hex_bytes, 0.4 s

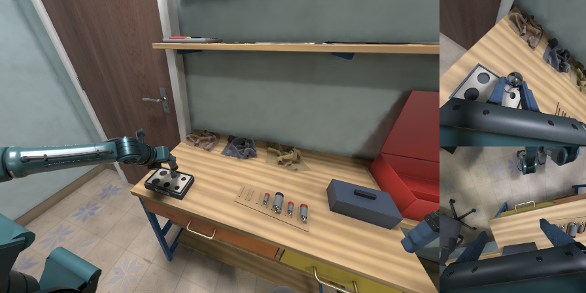R 411 314 115, 0 100 0, -94 0 34, 110. L -206 404 492, 25 71 66, 96 -29 -5, 30. Base. Head 20 34. Camera 1311, 0 57 83, 100 0 0

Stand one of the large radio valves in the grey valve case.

80080080080080080000086162F8308127FAB77C1C800800800800800
